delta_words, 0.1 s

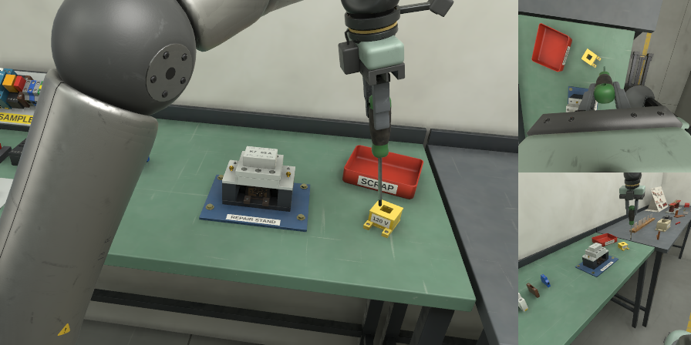R 184 283 613, 22 97 2, 8 0 -100, 31. Camera 535, 2 54 84, 100 -4 0

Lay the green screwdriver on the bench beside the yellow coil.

R right 53 down 29 near 17 cw 9 tipright 3 close 9
